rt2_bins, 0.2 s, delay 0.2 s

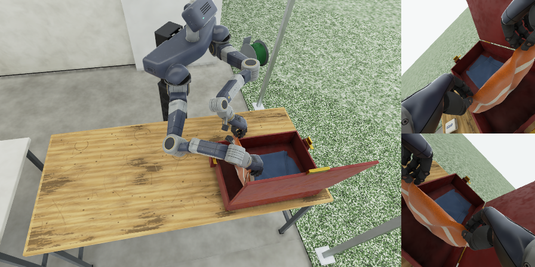R 559 -343 279, -1 -1 -100, 62 79 -1, 0, tips 21 45 121, 20 61 126, 4 56 125, -12 50 122, -28 53 109. L 425 -196 279, -1 0 -100, -85 -52 1, 0, tips 16 -48 121, 22 -61 126, 4 -57 124, -12 -53 122, -28 -55 109. Base. Camera 624 -936 1262, -29 53 -80, 85 52 3

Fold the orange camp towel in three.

0 121 121 125 126 128 128 255 128 128 128 128 128 128 128 128 128 128 128 128 128 128 128 121 121 125 127 129 128 255 128 128 128 128 128 128 128 128 128 128 128 128 128 128 128 128 128 128
